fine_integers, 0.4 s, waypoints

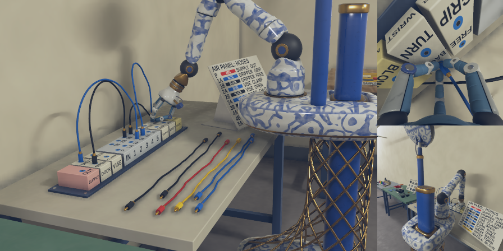R 584 15 70, 56 19 -81, 76 26 59, 12, tips 0 -11 142, 15 7 145, -14 6 145. Base. Camera -45 1639 530, 27 -92 -27, -96 -28 -3
58430,1515,6980,15678,21775,7157,1229,0,-1055,14218,1455,672,14459,-1449,646,14476,0,0,0

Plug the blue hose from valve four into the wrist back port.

58865,1652,8560,16208,22501,6096,3302,0,-2783,14879,1930,1146,14734,-1899,1147,14641,-13,-5,1
